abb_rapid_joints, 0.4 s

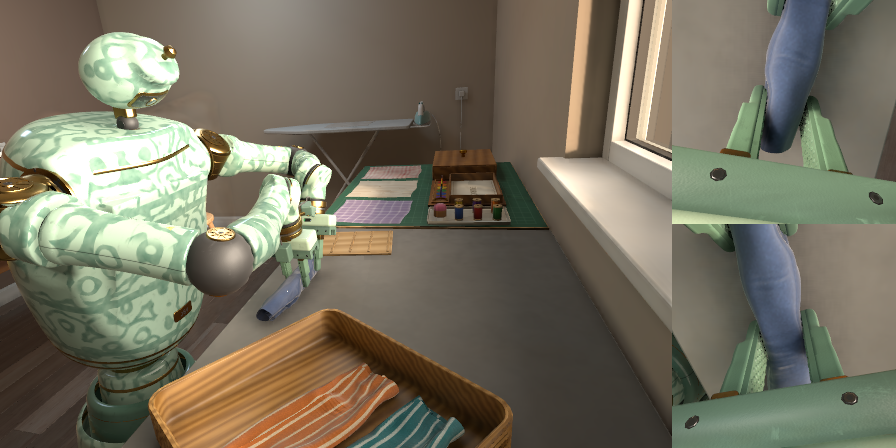R joints 91 -3 -89 100 106 -101 46, 375 130 30, 0 18 -98, 100 -2 0, 28. L joints 65 69 -62 137 110 -91 0, 376 205 32, -1 -34 -94, -100 1 1, 27. Torso joints 199. Base. Camera 753 -664 454, -31 89 -33, 95 30 -8
T_ROB_R: MoveAbsJ [91.3,-3.5,-89.3,100.5,105.6,-101.3,46.1], vmax, fine, tool0;
T_ROB_R: g_MoveTo 27.9;
T_ROB_L: MoveAbsJ [65.3,68.6,-61.6,137.1,110.0,-90.5,0.0], vmax, fine, tool0;
T_ROB_L: g_MoveTo 26.7;
Set_torso [198.6];
Set_base [0.0,0.0,0.0];

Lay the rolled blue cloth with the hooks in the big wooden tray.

T_ROB_R: MoveAbsJ [94.4,-3.5,-87.4,100.0,111.2,-102.4,46.5], vmax, fine, tool0;
T_ROB_R: g_MoveTo 25.9;
T_ROB_L: MoveAbsJ [69.6,68.3,-60.8,136.7,117.2,-94.3,1.9], vmax, fine, tool0;
T_ROB_L: g_MoveTo 24.6;
Set_base [0.1,-0.1,0.0];
